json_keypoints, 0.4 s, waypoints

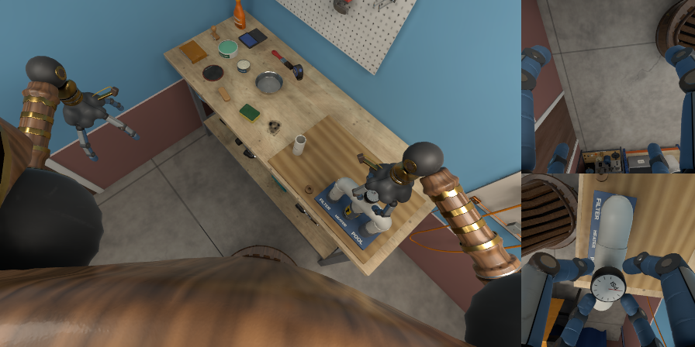R 422 -308 283, 0 0 -100, 27 -96 0, 61, tips 0 -40 179, 40 1 179, 0 41 179, -40 0 179. L 467 666 307, 0 0 -100, 0 -100 0, 195, tips 0 110 179, 110 0 179, 0 -110 179, -110 0 179. Base. Camera 91 13 1093, 38 8 -92, 20 -98 0
{"right": {"points": [422.2, -307.5, 403.5, 411.5, -269.0, 283.3, 433.0, -347.0, 283.6], "thumb": [0.0, -39.9, 179.2], "index": [40.5, 0.6, 178.9], "middle": [0.1, 40.6, 179.0], "ring": [-39.8, -0.1, 178.6]}, "left": {"points": [467.4, 666.0, 427.4, 467.1, 558.1, 307.6, 467.0, 773.5, 307.2], "thumb": [0.0, 109.8, 178.8], "index": [109.8, 0.0, 178.8], "middle": [0.0, -109.8, 178.8], "ring": [-109.8, 0.0, 178.8]}, "base": [0.0, 0.0, 0.000]}

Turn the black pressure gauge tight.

{"right": {"points": [421.8, -308.2, 404.5, 389.1, -286.0, 284.5, 454.7, -330.6, 284.6], "thumb": [0.0, -39.5, 179.4], "index": [40.1, 0.4, 179.0], "middle": [0.3, 40.2, 179.2], "ring": [-40.0, -0.1, 178.6]}, "left": {"points": [467.1, 666.1, 427.4, 467.0, 558.3, 307.5, 466.9, 773.7, 307.3]}, "base": [0.0, 0.1, 0.000]}
